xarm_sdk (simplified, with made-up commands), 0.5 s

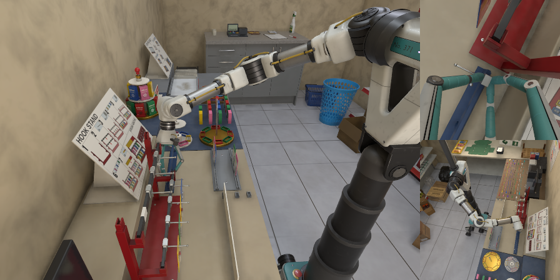R 668 -243 75, 9 33 -94, 100 -3 8, 6, tips 0 -18 198, 4 3 199, -4 3 199. Base. Camera 531 526 760, -5 -83 -55, -100 6 0
arm.set_servo_cartesian([668.4, -243.4, 75.3, 175.0, -19.5, 90.2])
arm.set_gripper_position(30)
arm.move_thumb(0.0, -18.2, 198.3)
arm.move_index(3.6, 3.3, 198.7)
arm.move_middle(-4.1, 3.4, 198.7)
base.move(0.0, 0.0, 0.0)

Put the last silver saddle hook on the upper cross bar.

arm.set_servo_cartesian([620.2, -239.4, 180.7, 175.1, -19.6, 90.1])
arm.set_gripper_position(82)
arm.move_thumb(0.0, -1.2, 192.7)
arm.move_index(-19.2, -10.8, 186.5)
arm.move_middle(18.4, -10.4, 186.7)
